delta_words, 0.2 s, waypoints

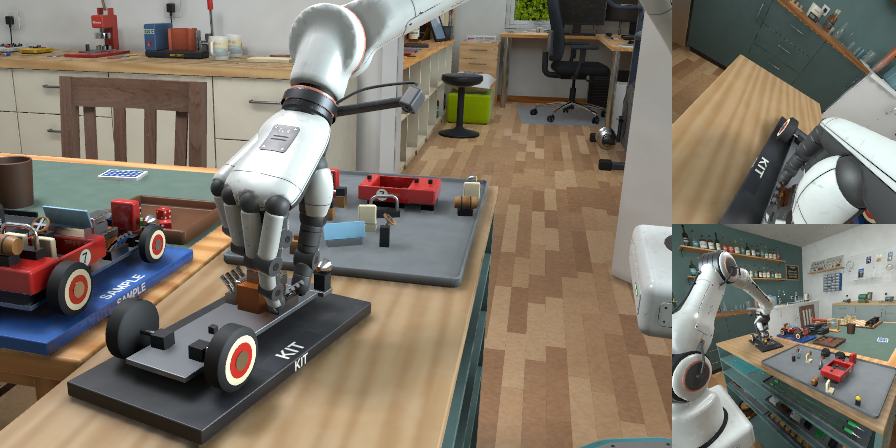R -51 317 775, 0 100 2, -49 2 -87, 17, tips 21 39 176, 21 91 178, 9 64 89, -14 61 79, -31 59 72. Base. Camera 1137, 0 30 95, 100 -1 0

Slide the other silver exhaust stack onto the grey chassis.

R down 1 close 15t500507498i501494498m500500500r500500499l501500500 B500500500
